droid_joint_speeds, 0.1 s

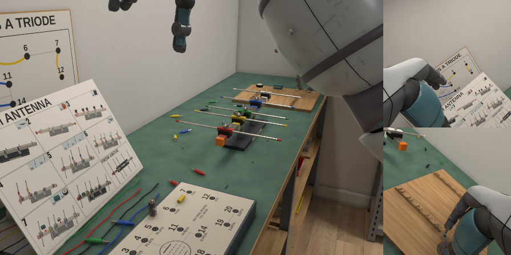R joints 58 96 -71 98 113 -21 -31, 536 -652 69, 4 1 -100, 96 28 4, 15, tips 22 32 153, 23 81 154, 9 54 83. L joints 34 58 28 114 69 -78 1, 624 548 453, 42 -7 -91, -89 16 -42, 119, tips 21 14 152, 30 -130 154, 6 -130 154. Torso joints 510. Base. Camera 286 1056 498, 42 -83 -37, -89 -46 0

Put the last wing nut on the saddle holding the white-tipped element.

[0.01, -0.09, 0.26, 0.31, -0.54, -0.23, 0.42, 1.00, 0.000, 0.000, 0.000, 0.000, 0.000, 0.000, 0.000, 0.000, 0.000, -0.01, 0.00, 0.01, 0.01, 0.00, -0.01, 0.00, 0.00, 0.000, 0.000, 0.000, 0.000, 0.000, 0.000, 0.000, 0.000, 0.000, 0.000, 0.000, 0.000, 0.00]
